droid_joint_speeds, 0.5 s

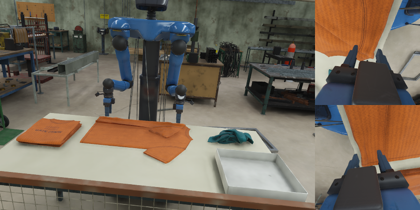R joints 15 -28 137 1 -107 -105, 257 -260 63, 4 0 -100, 100 0 4, 56. L joints 13 -26 136 0 -108 -103, 267 256 64, 3 0 -100, -100 0 -3, 56. Torso joints 690. Base. Camera 1822 178 736, -94 -5 -35, -7 100 6

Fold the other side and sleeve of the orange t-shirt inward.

[0.00, 0.17, -0.10, 0.00, -0.07, 0.00, 0.43, -0.19, 0.18, -0.11, -0.01, -0.07, 0.12, 0.43, 0.000, 0.000, 0.000, 0.000]
